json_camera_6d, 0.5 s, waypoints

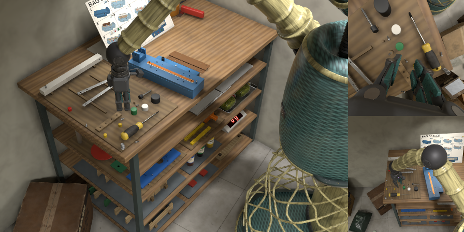R -194 -52 1733, 0 71 70, 4 70 -71, 34. Base. Camera 1276, 0 -71 -70
{"arm": {"position": [-0.194, -0.052, 1.733], "rotation": [0.999, -0.031, 0.029, 0.042, 0.701, -0.712], "gripper": 0.034}, "base": [0.000, 0.000, 0.000]}

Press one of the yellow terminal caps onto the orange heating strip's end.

{"arm": {"position": [-0.281, 0.024, 1.672], "rotation": [0.949, -0.221, 0.227, 0.317, 0.665, -0.677], "gripper": 0.034}, "base": [0.000, 0.000, 0.000]}
